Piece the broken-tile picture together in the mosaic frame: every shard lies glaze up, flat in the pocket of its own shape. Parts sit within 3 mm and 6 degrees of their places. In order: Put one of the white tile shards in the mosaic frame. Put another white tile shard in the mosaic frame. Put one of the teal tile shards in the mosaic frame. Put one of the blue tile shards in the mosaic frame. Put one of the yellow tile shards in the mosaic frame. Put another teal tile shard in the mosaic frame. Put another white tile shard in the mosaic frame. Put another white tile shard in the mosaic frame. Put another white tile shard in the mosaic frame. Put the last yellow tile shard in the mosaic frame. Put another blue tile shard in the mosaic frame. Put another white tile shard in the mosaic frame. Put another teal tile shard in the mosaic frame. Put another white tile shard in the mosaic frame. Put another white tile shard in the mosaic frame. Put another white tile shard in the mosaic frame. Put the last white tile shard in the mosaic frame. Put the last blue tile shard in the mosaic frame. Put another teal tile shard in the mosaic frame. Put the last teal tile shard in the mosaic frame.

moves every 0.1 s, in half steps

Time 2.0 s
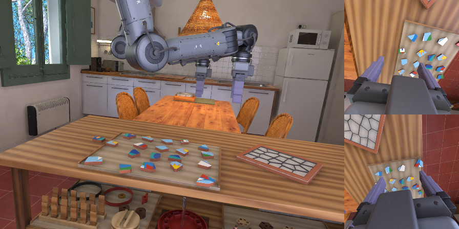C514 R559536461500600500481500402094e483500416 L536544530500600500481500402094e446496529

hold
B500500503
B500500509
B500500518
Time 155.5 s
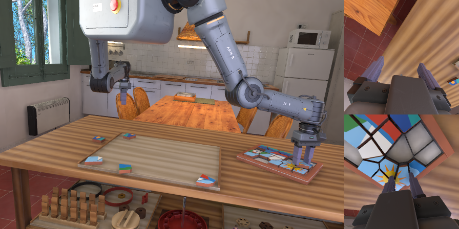C514 R637597473500600500598500517040e559525439 L430577620500600500526500403094e422536530

R502514499
R500510500
R500506500500500500510
R500502500500500500507
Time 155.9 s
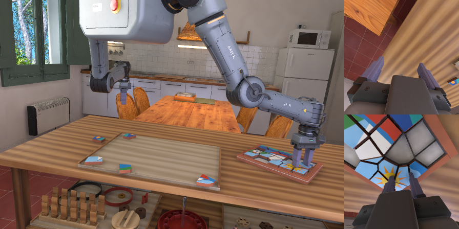C514 R637600473500600500598500518040e559525438 L430577620500600500526500403094e422536530

hold
hold
hold
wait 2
R500490500
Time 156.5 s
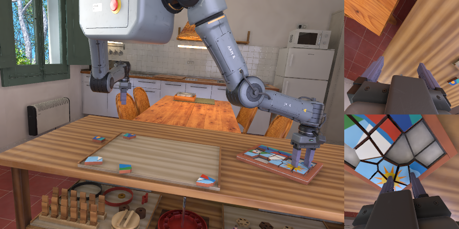C514 R637599473500600500598500518047e559525438 L430577620500600500526500403094e422536530

R500482500
Re490506508
R500498500e482510513
R499500503e480510514
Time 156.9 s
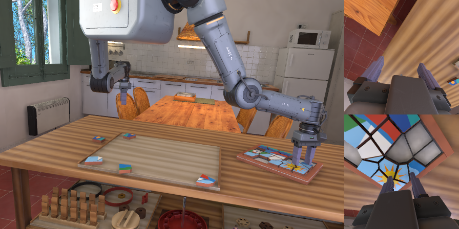C514 R637597473500600500598500518047e557526440 L430577620500600500526500403094e422536530

Re482510513
hold
Re485506512
hold
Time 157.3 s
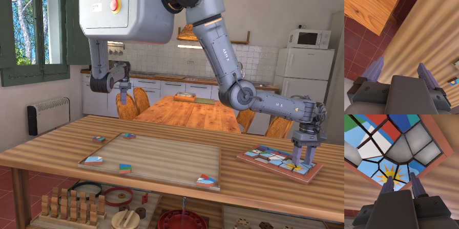C514 R638597473500600500598500517047e554527443 L430577619500600500526500403094e422536530

Re489504515
R499500498500500500528
R491490499500498500500
R481480494500494500500
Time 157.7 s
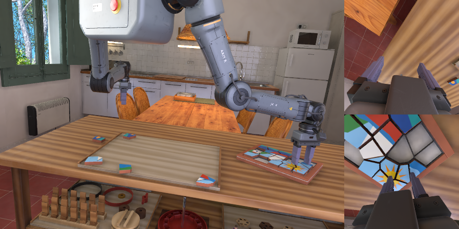C514 R636596473500600500598500518047e551529444 L430577620500600500526500403094e422536530

R460480491500490500500
R439484491500486500500
R418490486500484500500
R406496482500484500500
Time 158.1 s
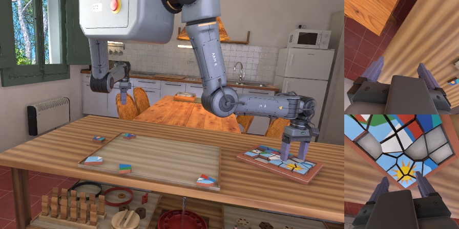C514 R624592470500600500596500528075e538534441 L430577620500600500526500403094e422536531

R401498482498484501500
R401500482498484501500
R401502482501484502500e407510469
R399502482501484502500
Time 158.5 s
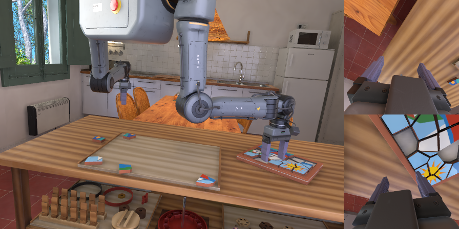C514 R602592466500600500592500539075e517538434 L430577620500600500526500403094e422536531

R399500482500486500500
R401500482500486500500
R401502482501484502500
R400502484501484502500
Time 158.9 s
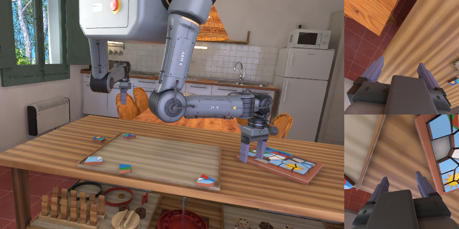C514 R582592462501600500587499548075e496536426 L430577620500600500526500403094e422536531

R401500482500484500500
R401500482500484500500
R401502482500484500500e432458434
R402502484501484502500e442454426
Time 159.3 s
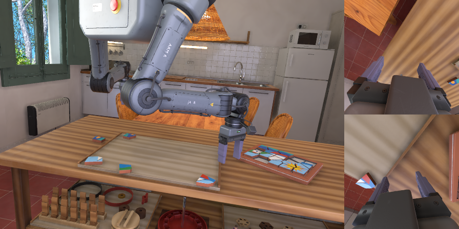C514 R558592458501600500580499560075e479528413 L430577620500600500526500403094e422536531

R410500483499484503500e452452430
R422500485500486500500
R441500490500488500500
R461500493501490502500
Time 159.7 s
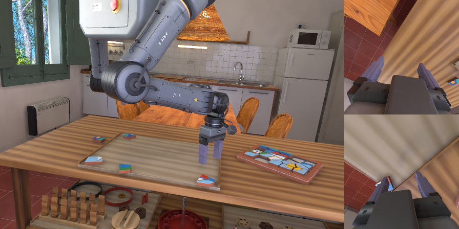C514 R540592454500600500573500569075e473518397 L430577620500600500526500403094e422536531

R482500498501494502500
R492500501
R498500501500498500500
hold
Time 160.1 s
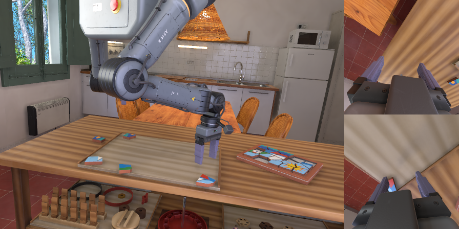C514 R538592454500600500570500571075e472517395 L430577620500600500526500403094e422536530

hold
B494496500
B481489500
B469483499
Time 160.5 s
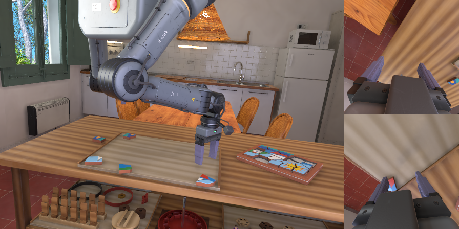C514 R537592453500600501570500571075e471517391 L430577619500600500526500403094e421536527

B463480499
B466481500
R501500504 B477487500
hold
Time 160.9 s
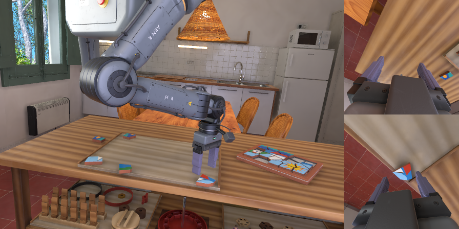C514 R533592433500600500570500571075e467517376 L426578599500600500525500403094e418536511

hold
hold
hold
hold
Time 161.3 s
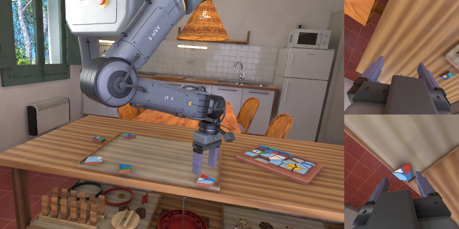C514 R534592435500600500570500571075e467517376 L427577600500600500525500403094e418536511

hold
hold
hold
R502518499
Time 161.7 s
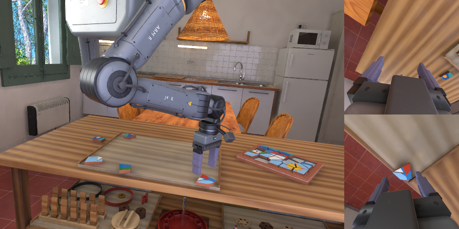C514 R534592435500600500570500571075e467517376 L427577600500600500525500403094e418536511

R502538499
R502542499
R500536500
R500524500
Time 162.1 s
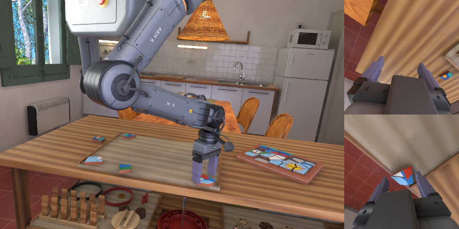C514 R534599434500600500571500571075e470519377 L427577600500600500525500403094e418536511

R500512500
hold
hold
R500498500500502500482
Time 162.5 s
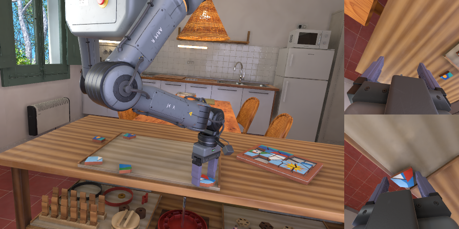C514 R534602434500600500570500571075e470519377 L427577600500600500525500403094e418536511

hold
R500500500500500500500
hold
hold
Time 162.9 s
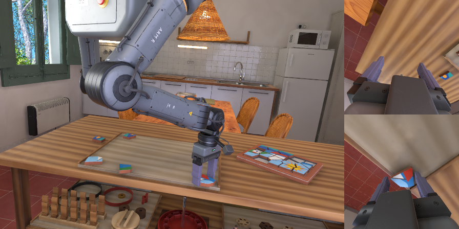C514 R534602434500600500571500570071e470519377 L427577600500600500525500403094e418536511

hold
R500498500
R500488500
R503476501500500500496
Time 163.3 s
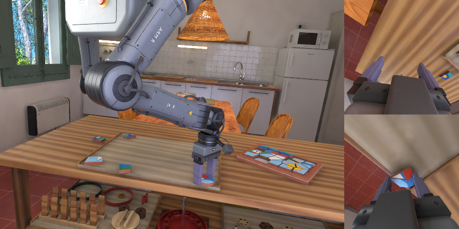C514 R534601434500600500571500571060e470519377 L427577600500600500525500403094e418536511

R510468505500502500500
R521466511500504500500
R541472523500504500500
R559480531500506500500
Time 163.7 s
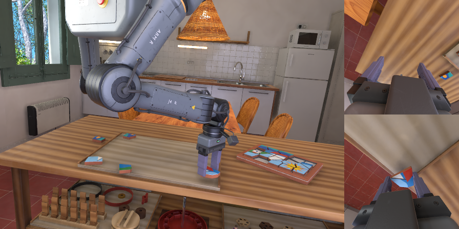C514 R539594437500600500572500569060e470521381 L426577600500600500525500403094e418536511

R576486542500508500500
R586492547500508500500
R593496548499508498500
R593498548499508498500
